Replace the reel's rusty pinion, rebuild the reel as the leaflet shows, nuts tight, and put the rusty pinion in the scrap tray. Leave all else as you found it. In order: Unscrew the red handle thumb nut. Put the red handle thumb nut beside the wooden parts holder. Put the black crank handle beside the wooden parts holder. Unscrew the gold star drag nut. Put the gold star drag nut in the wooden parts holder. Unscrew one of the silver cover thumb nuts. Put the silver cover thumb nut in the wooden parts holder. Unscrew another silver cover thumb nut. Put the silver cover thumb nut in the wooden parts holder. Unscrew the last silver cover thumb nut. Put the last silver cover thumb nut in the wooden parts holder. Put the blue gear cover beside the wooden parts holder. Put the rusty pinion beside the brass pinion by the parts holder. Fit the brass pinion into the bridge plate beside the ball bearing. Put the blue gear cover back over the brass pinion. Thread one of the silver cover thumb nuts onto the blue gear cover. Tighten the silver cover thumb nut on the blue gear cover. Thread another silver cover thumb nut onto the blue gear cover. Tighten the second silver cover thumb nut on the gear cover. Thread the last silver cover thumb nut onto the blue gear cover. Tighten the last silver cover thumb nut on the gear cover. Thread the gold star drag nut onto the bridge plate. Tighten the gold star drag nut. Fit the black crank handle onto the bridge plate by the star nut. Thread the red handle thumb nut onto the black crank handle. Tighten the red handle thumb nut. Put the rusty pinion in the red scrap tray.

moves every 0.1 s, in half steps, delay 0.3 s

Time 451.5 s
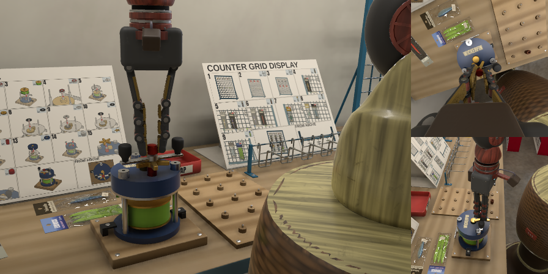C515 R484546412500600500600500508017e539397371

R502498499498618501500
R502498499501620502500
R502498499500618500500
R502498499500618500510
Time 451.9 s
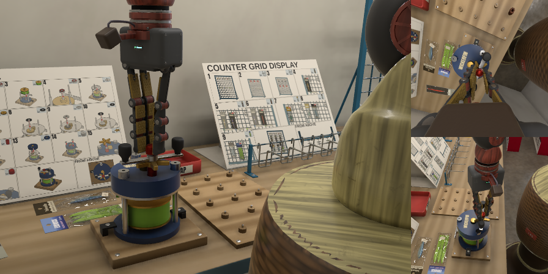C515 R484546412500600500573500432017e539397371

R503498501500618500507
R503498501501612502500
R503498501501572502500
R502496499500530500500
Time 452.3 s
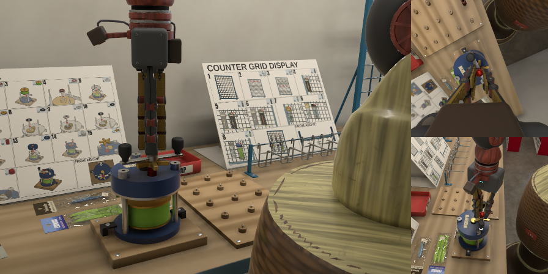C515 R484546412500600500498500400017e539397371

hold
hold
hold
hold
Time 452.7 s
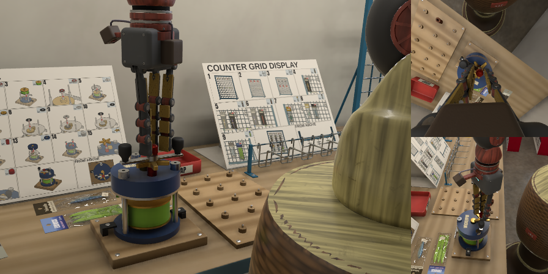C515 R484546412500600500457500410024e539397371

R502498499500452500500
R502498499500406500500
R502498499500384500500
R503496501500382500500
R504496501500382500500
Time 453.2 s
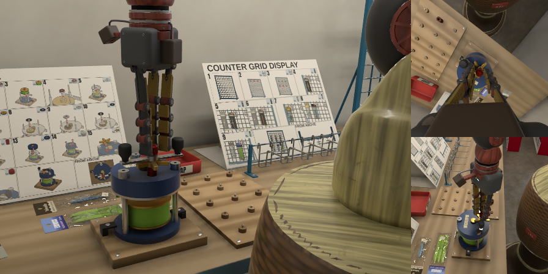C515 R484546412500600500467500406024e539397371

R504498501500382500500
R502498499500382500500
R502498499500382500500
R503496501500382500500
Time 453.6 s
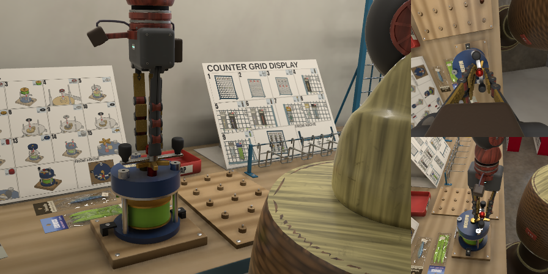C515 R484546412500600500547500412024e539397371

R503498501500382500500
R503498501500382500500
R502498499500382500500
R502496499500382500500
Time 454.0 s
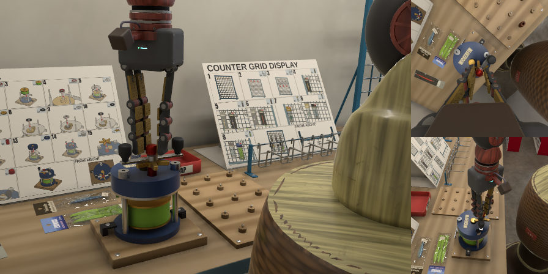C515 R484546412500600500597500475024e539397371

R502496499503380501500
R503496501503380501500
R502498499500382500500
R502498499499382498500
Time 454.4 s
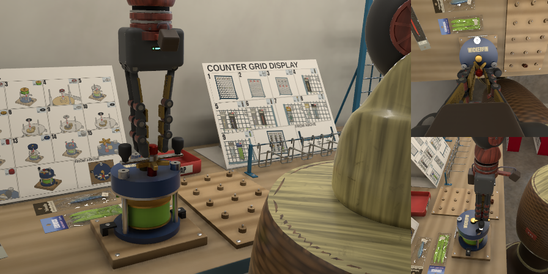C515 R484546412500600500584500555024e539397371

R501498502500382500500
R501498502502382499500
R502496499502382499500
R503496497500382500500
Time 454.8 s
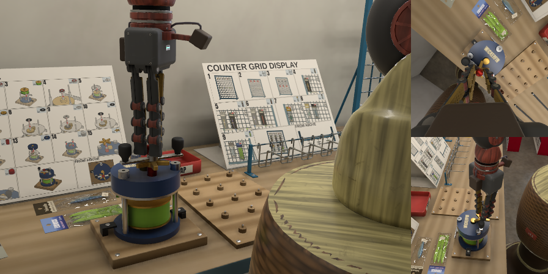C515 R484546412500600500515500599024e539397371

R502496499500382500500
R502498499501382502500
R502498499501382502486
R502498499500382500500
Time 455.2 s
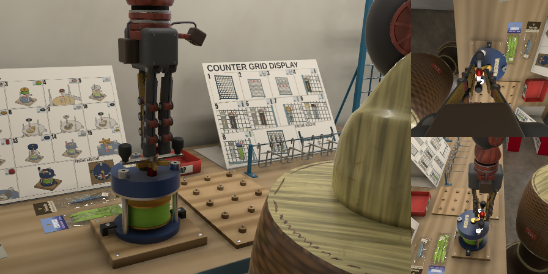C515 R484546412500600500437500578024e539397371

R502498499502388499500
R502498499502428499500
R502496499500472500500
hold
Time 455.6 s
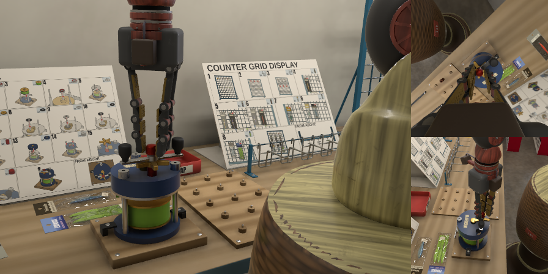C515 R484546412500600500401500516024e539397371

R504496501500500500500
hold
hold
R504496501500546500500
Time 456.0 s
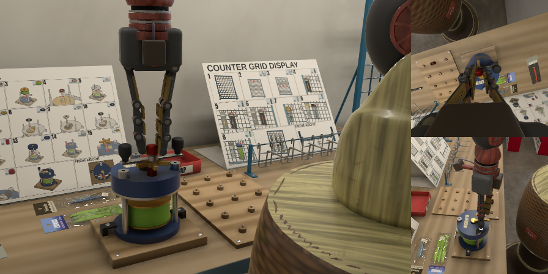C515 R484546412500600500404500474018e539397371

R503496501500592500500
R503496501498618501500
R503496501498620501500
R503496501500618500500
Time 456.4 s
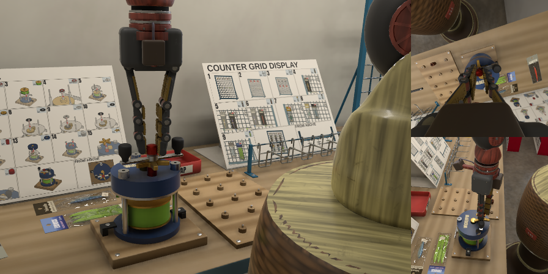C515 R484546412500600500401500483017e539397371

R503496501500618500500
R503496501500618500500
R503496501500618500500
R503496501500618500500
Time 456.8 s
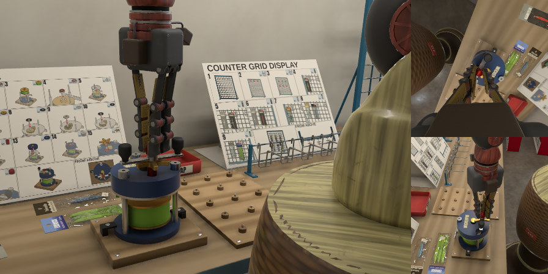C515 R484546412500600500415500553017e539397371

R503496501499620503500
R503496501501620502500
R503496501500618500500
R503496501498618501500
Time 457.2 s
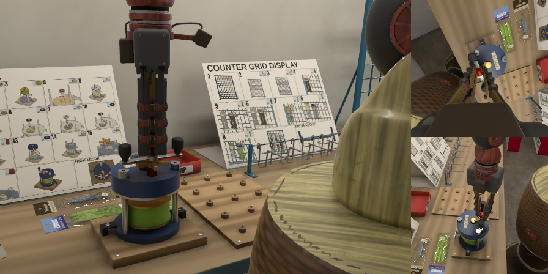C515 R484546412500600500492500600017e539397371

R503496501498618501500
R503496501501618502500
R503496501501618502500
R503496501500618500500
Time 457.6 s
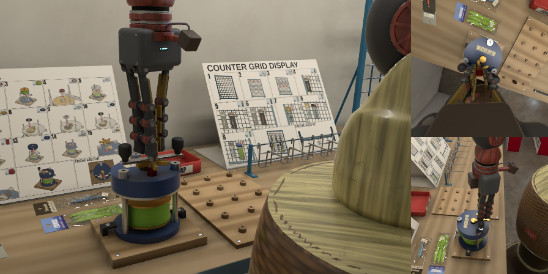C515 R484546412500600500569500573017e539397371

R503496501498618501500
R503496501501618502500
R503496501501618502500
R503496501500618500500
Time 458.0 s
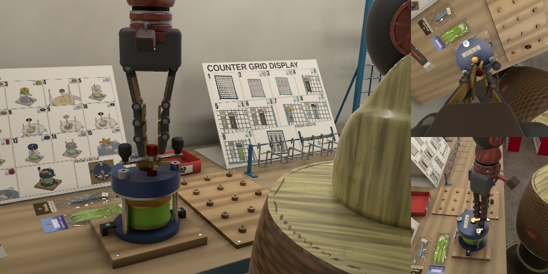C515 R484546412500600500600500498017e539397371

R503496501500618500500
R503496501500618500500
R503496501500618500510
R503496501500618500507
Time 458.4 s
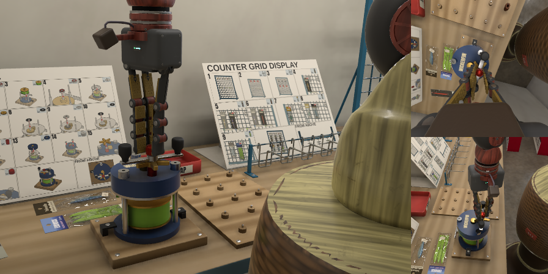C515 R484546412500600500566500425017e539397371

R503496501501610502500
R503496501501572502500
R504498499500530500500
hold
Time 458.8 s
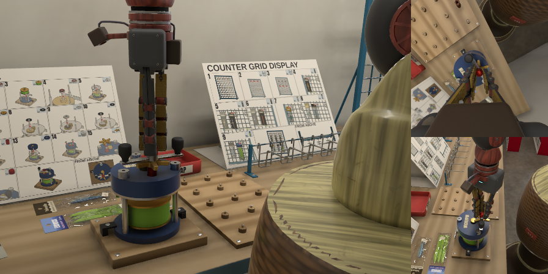C515 R484546412500600500489500401017e539397371

hold
hold
hold
R502498499500454500500
